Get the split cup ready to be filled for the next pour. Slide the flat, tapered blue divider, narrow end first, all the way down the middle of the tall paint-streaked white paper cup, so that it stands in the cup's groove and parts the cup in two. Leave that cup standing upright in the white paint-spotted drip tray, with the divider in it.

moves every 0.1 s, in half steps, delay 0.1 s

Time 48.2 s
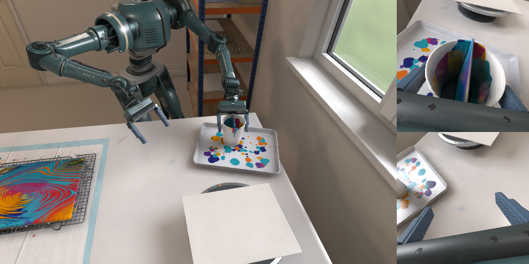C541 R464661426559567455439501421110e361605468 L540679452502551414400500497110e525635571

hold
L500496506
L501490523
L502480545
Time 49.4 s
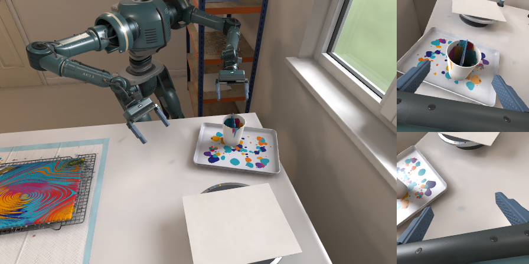C541 R464661426559567455439501421110e361605468 L539653481503551414400500497110e547623602

L499476516
hold
L502500501
hold
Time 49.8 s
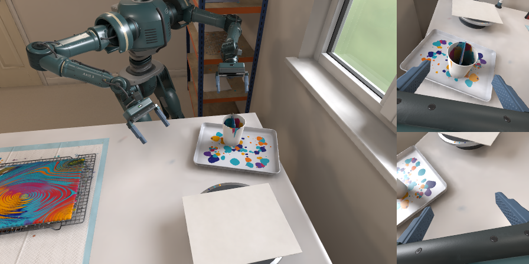C541 R464661426559567455439501421110e361605468 L539650483503551414400500497110e548622604

hold
hold
hold
hold
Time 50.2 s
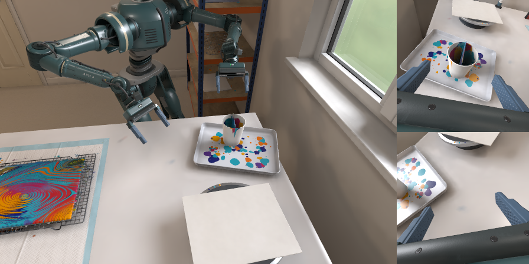C541 R464661426559567455439501421110e361605468 L539650483503551414400500497110e548622604

hold
hold
hold
hold
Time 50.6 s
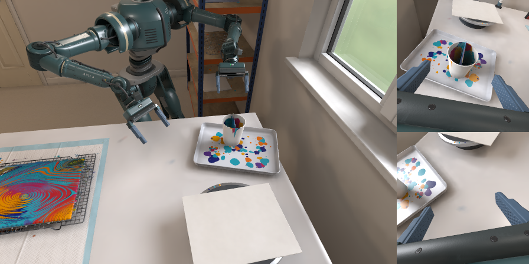C541 R464661426559567455439501421110e361605468 L539650483503551414400500497110e548622604

done
